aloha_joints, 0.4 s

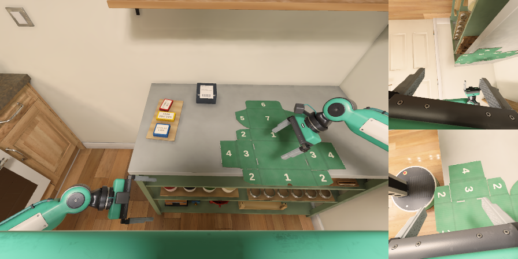R joints 42 70 -54 108 99 -68 117, 498 -322 1045, 2 50 -86, 100 0 2, 110. L joints -17 59 -26 132 90 -38 101, 306 149 995, 13 -87 -48, 97 1 26, 110. Torso joints 808. Base. Head 0 52. Camera 125 8 1593, 62 0 -78, 0 -100 1
[-0.292, 1.026, -0.447, 2.303, 1.562, -0.663, 1.761, 1.00, 0.726, 1.226, -0.947, 1.886, 1.731, -1.185, 2.042, 1.00, 0.808, 0.000, 0.000, 0.000, -0.001, 0.901]

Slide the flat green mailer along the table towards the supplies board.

[-0.292, 1.026, -0.447, 2.303, 1.565, -0.663, 1.759, 1.00, 0.726, 1.225, -0.947, 1.886, 1.731, -1.185, 2.044, 1.00, 0.808, 0.043, -0.089, -0.006, -0.002, 0.900]
